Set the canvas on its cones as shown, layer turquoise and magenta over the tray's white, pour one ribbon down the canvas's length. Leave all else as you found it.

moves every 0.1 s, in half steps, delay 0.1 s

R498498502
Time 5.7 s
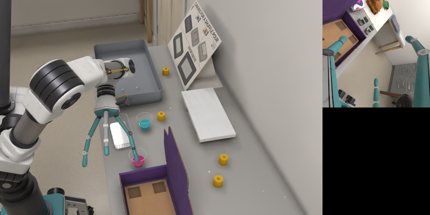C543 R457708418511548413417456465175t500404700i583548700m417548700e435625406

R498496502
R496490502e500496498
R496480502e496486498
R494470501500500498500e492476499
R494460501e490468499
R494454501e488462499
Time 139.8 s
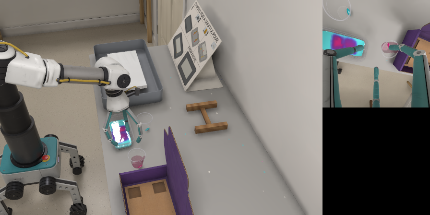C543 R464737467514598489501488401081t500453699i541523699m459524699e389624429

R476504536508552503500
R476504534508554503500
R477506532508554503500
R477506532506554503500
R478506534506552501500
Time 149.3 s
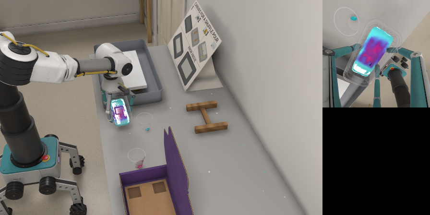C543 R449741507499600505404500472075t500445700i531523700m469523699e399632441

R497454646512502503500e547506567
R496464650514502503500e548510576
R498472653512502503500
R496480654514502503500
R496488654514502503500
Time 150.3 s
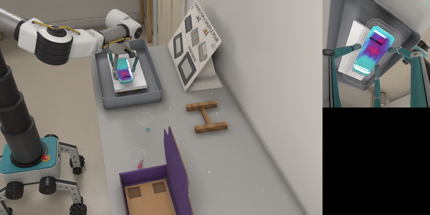C543 R450731565494597521403499474075t500445700i531523700m469523699e415638473

R496498596508502501500
R498498560
R497496532
hold
hold
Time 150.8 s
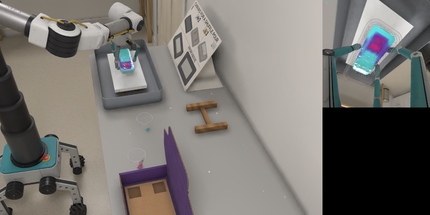C543 R450731583493596526403500475075t500445700i531523700m469523699e418641486

hold
hold
hold
hold
R498500502
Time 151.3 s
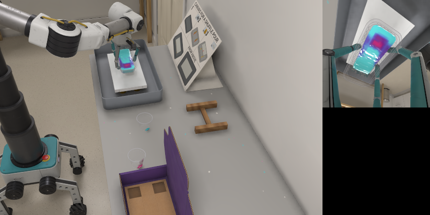C543 R449731583493596526403500475075t500445700i531523700m469523699e418641485

hold
hold
hold
hold
hold
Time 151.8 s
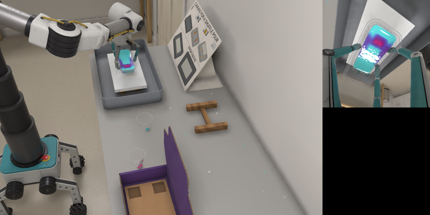C543 R450731583493596526403500475075t500445700i531523700m469523699e418641486

hold
hold
hold
hold
hold
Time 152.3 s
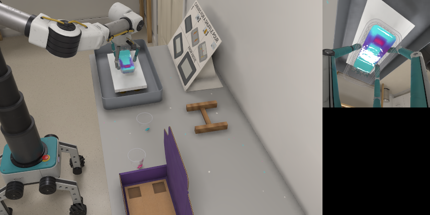C543 R450732583493596526403500475075t500445700i531523700m469523699e418641486

hold
hold
hold
hold
hold
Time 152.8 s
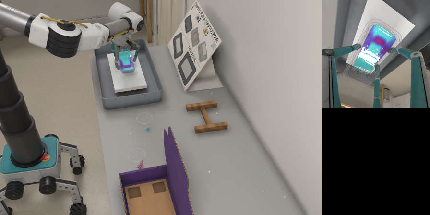C543 R450731583493596526403500475075t500445700i531523700m469523699e418641486

hold
hold
hold
hold
hold
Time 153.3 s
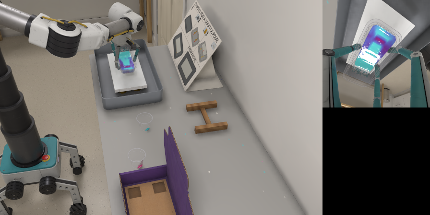C543 R450731583493596526403500475075t500445700i531523700m469523699e418641486

hold
hold
hold
hold
hold
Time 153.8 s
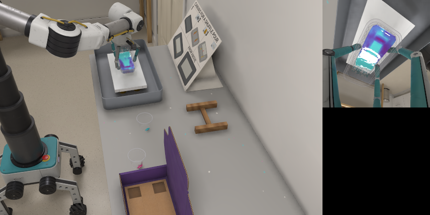C543 R450731583493596526403500475075t500445700i531523700m469523699e418641486

R498492498512502503500
R499490494523502507500
R501490490531502507500
R501490490533500508500
R501492492529500507500
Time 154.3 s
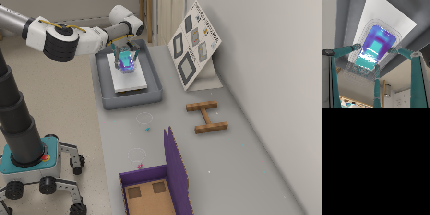C543 R449730583491593537403500476075t500445700i531523700m469523699e414645479

R501492494526500505500
R500492496520502504500
R498492496516502504500
R498492502512500501500
R495494508508500501500
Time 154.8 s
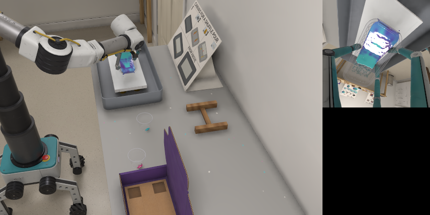C543 R450729583488586549403500476075t500445700i531523700m469523699e411649474

R495496512506500501500
R495496514
R494496515504500500500
R492496519504500500500
R492496523504500500500
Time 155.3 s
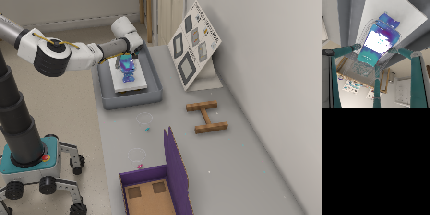C543 R449728585487584553403500476075t500445700i531523700m469523699e410651473

R491496525504500500500
R491496527504500500500
R491496527504500500500
R491496527504500500500
R491496527506500501500
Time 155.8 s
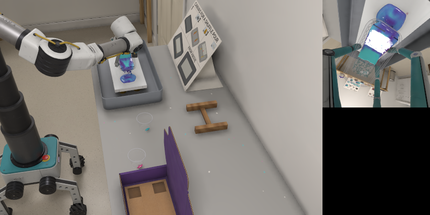C543 R448728590486582556403500476075t500445700i531523700m469523699e410652476

R491496527
R491496527506500501500
R491496527506500501500
R489496527
R489496527506500503500
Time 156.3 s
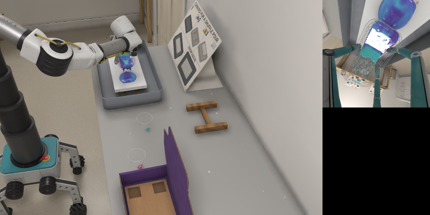C543 R447728595486580559403500476075t500445700i531523700m469523699e410654478

R491496527506500503500
R491496527508500503500
R491496527508500501500
R491494525508500501500
R491494525508500501500
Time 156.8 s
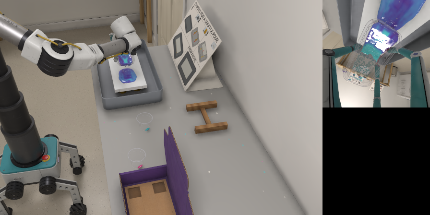C543 R446727599484577562403500476075t500445700i531523700m469523699e410656481

R491496525508500501500
R491496525508500501500
R491496525510500501500
R491496525510500503500
R491496525510500503500
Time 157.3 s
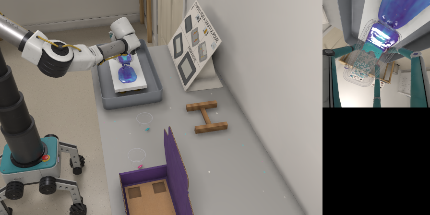C543 R444727605484573567403500476075t500445700i531523700m469523699e408659483

R491496525510502503500
R491496525512500501500
R492496523512500501500
R492496523512500501500
R492496523512500503500
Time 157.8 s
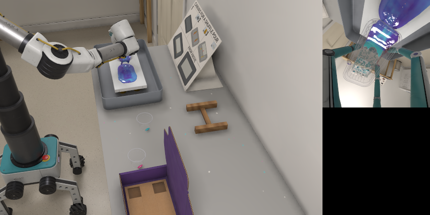C543 R443726609482568571403500476075t500445700i531523700m469523699e407662485

R492498523512502503500
R494496521514500503500
R494496521514500503500
R492498521514500503500
R492498521516500504500
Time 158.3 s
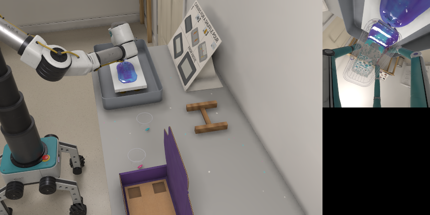C543 R442725614481562577403500476075t500445700i531523700m469523699e404666487

R492498521516502504500
R492498521516502504500
R492498521516500504500
R492498521516500504500
R492498521518500504500
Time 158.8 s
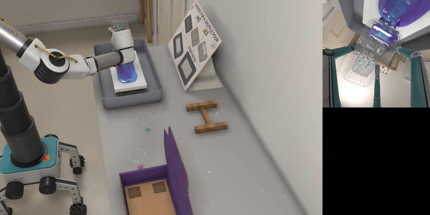C543 R441725618480553582403500476075t500445700i531523700m469523699e401671489

R494498519518500504500
R494496519520500504500
R494494519520500504500
R494494517520502504500
R492494517520502504500
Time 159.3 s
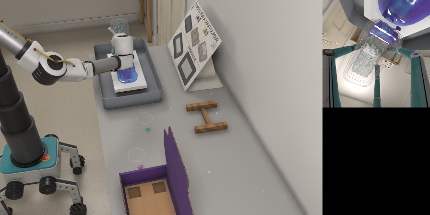C543 R440724622478541589403500476075t500445700i531523700m469523699e396677494

R492494515518502504500
R492494517518500504500
R494494519516500504500
R494494521516500504500
R494496519516500504500
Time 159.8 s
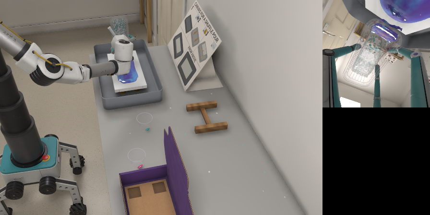C543 R439722626477530593403500476075t500445700i531523700m469523699e392681498

R492496519516500504500
R492498519516500504500
R492494521516500504500
R492496519514500503500
R492496517512500503500
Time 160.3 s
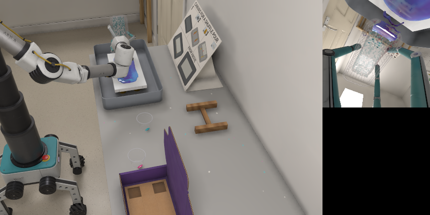C543 R438721629477519595403500476075t500445700i531523700m469523699e389683504

R495498514510500501500
R497498510
hold
hold
hold
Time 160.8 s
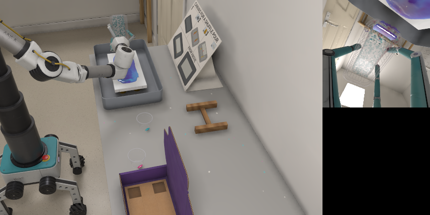C543 R438720631476514596403500476075t500445700i531523700m469523699e388684507

hold
hold
hold
hold
R496498504490500499500
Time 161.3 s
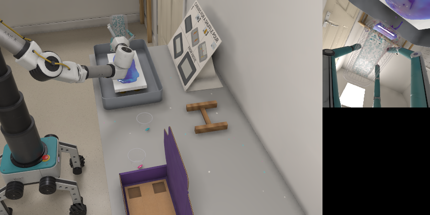C543 R438720631476514596403500476075t500445700i531523700m469523699e388684507

R495500510480500496500
R492500517469500493500
R491500525461500492500
R491500529455500489500
R491500531451500487500
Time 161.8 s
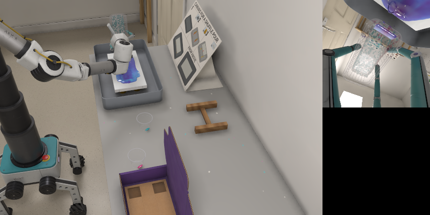C543 R437722633477527594403500476075t500445700i531523700m469523699e392681504

R491502531449500487500
R491502529447500486500
R491502529447500486500
R491502527447498486500
R491504525447498486500
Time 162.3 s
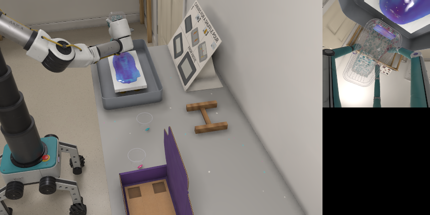C543 R436725638480557580403499476075t500445700i531523700m469523699e404668505

R493504523447500486500
R494504521447500486500
R494504521447500484500
R494504517445500486500
R494502515445500486500
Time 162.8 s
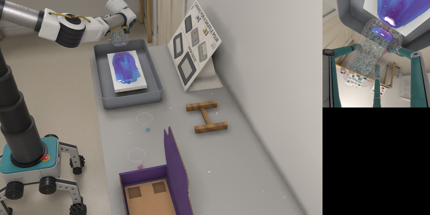C543 R435728641486584553403499476075t500445700i531523700m469523699e414647523

R495502510447500486500
R496500498451500487500
R501500468461500488500
R505498434471500491500
R509498394479498494500
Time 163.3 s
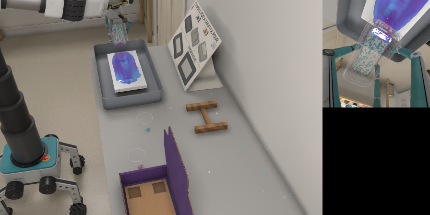C543 R435730639493597525403499476075t500445700i531523700m469523699e414637537

R512496369486498497500
R514498353490498497500
R514496349e536478367
R512496346494498499500
R512496346494498499500
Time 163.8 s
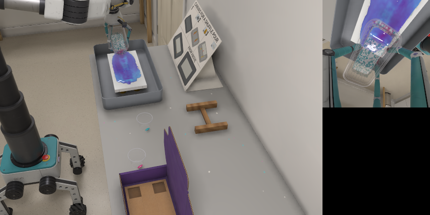C543 R438730613496599517403501475075t500445700i531523700m469523699e421632515

R512498348492498499500
R512498348492498499500
R512498348492498499500
R512498348
R512498348494498499500
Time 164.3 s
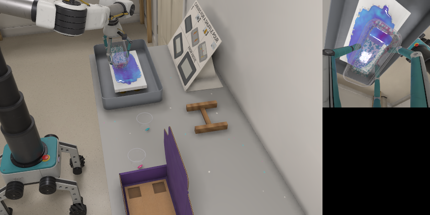C543 R441730583497599513403501474075t500445700i531523700m469523699e422628490

R512498348492498499500
R512500348e474478387
R514504349492498499500
R514508349
R512514348492498499500
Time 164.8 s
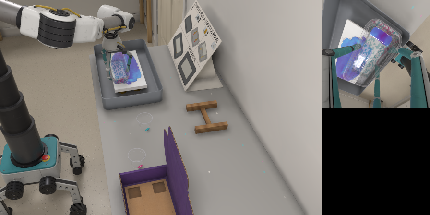C543 R444730557498600510404500473075t500445700i531523700m469523699e418625471

R512518350492500499500
R512524350492498499500
R512530352492498499500
R512534352492498499500
R513538355e449498426
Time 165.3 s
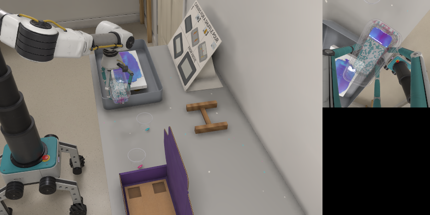C543 R447734528498600505404500472075t500445700i531523700m469523699e409624453

R513542355492500497500
R513546357
R512552367492498497500
R507566392
R504580424
